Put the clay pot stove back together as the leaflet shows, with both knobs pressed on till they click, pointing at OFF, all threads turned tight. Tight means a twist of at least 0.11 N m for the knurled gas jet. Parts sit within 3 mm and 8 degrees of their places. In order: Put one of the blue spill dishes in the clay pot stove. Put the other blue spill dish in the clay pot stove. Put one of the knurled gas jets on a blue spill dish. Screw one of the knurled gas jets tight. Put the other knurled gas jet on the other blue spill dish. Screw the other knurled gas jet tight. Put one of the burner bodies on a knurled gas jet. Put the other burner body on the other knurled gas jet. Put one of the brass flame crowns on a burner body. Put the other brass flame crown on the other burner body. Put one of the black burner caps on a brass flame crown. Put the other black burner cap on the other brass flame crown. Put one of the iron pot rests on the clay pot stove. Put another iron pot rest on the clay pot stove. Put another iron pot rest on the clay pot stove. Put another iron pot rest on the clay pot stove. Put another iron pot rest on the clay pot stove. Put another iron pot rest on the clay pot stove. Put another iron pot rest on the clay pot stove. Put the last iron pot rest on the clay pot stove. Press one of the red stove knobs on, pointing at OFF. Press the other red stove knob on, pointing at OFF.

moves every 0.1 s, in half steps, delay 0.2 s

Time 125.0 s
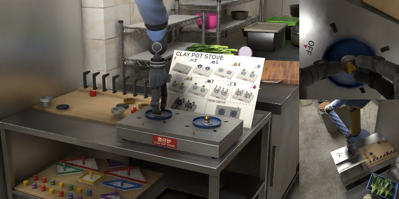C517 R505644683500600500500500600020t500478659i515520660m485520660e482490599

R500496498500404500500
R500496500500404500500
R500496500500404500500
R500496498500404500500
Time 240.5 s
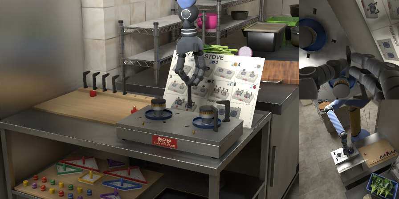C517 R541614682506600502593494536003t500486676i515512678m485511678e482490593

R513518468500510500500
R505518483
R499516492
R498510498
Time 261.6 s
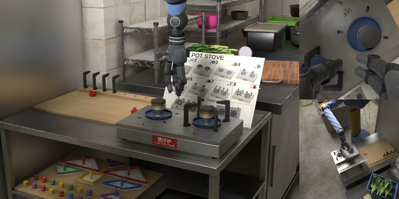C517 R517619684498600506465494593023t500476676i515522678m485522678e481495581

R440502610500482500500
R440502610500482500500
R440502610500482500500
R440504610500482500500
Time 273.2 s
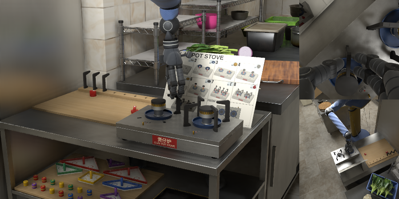C517 R521624688507600495525494403019t500478676i515520678m485520678e482500595

R461474555500518498500
R444486584502530498500
R435496601502542498500
R430500608502550498500
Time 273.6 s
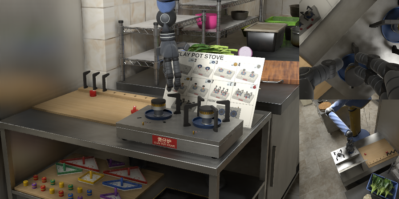C517 R513618699507600496511495401022t500477676i515522678m485522678e482499603

R430502608504554499500
R431502606506560501500e489486606
R431502605508564501500e483488605
R431502606508566501500e482494604
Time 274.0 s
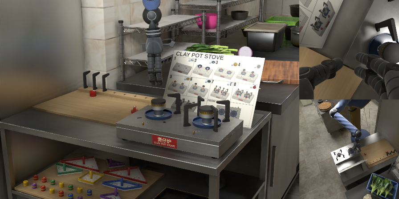C517 R501620720506600495476497403023t500477676i515522678m485522678e481496626

R429506606506568501500e477500610
R431504606506570503500
R430502608506572503500
R431504605504572503500
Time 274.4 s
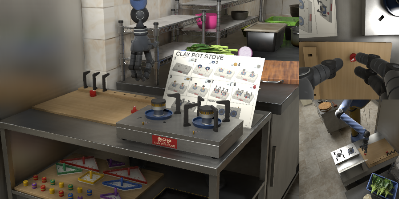C517 R486621744503600497432500426023t500477676i515522678m485522678e476495648

R431504606504572503500
R431504606504570503500e450518599
R431502606504568503500e446520599
R431502606504566503500e442522600
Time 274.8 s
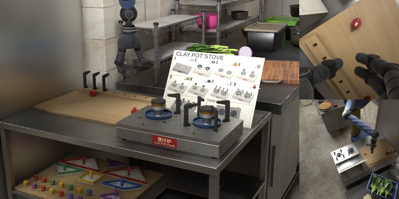C517 R471623768499600499404499472023t500477676i515522678m485522678e467498669

R431504606504562503500
R431502605502556502500
R434506599501550504500
R439506590502542502500
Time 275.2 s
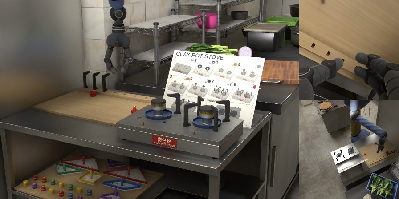C517 R454625795496600501403496525023t500477676i515522678m485522678e453503690

R447508577502534500500
R457508564500524498500
R468512548500516498500
R477514529502510498500
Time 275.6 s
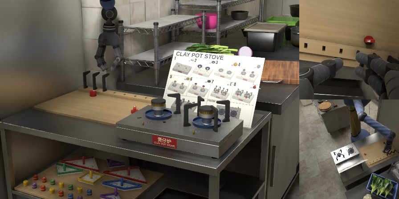C517 R443627812495600502413495549023t500477676i515522678m485522678e438508706

R488516512
R496510501
R498500498500500500500
hold
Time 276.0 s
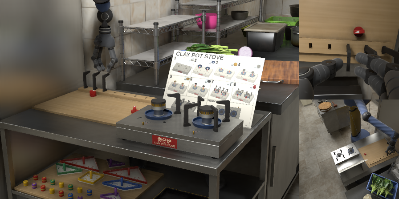C517 R440631817496600502415495553023t500477676i515522678m485522678e433511711

hold
hold
hold
R499496496
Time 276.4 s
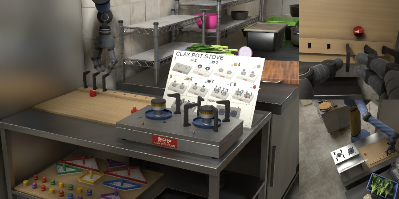C517 R440631817496600502415495553023t500477676i515522678m485522678e432511711

hold
hold
R497496495
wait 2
R499512496t500504500i500495500m500495500
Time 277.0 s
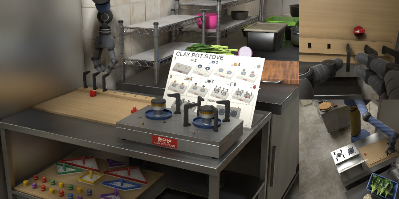C517 R440631817496600502415495553023t500477676i515522678m485522678e433511711

R499528496500498500500
R496530497t500504500i500495500m500495500
R496518497t500504500i500495500m500495500
R497508495t500504500i500495500m500495500
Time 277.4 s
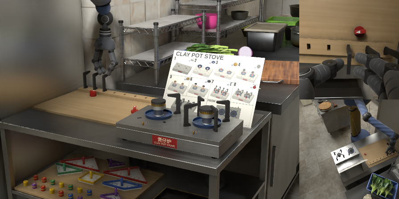C517 R441636817495600502415495552015t500480676i515518678m485517678e431514712

Rt500504500i500495500m500495500
Rt500504500i500495500m500495500
Rt500504500i500495500m500495500
R496496497t500501500i500499500m500499500
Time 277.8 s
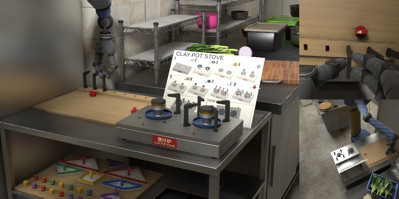C517 R441637817496600502415495552006t500484676i515513678m485513678e431515712

Rt500505498i500496498m500496498
Rt500511495i500492496m500492496
Rt500514493i500489494m500489494
R496490497i500490495m500490495
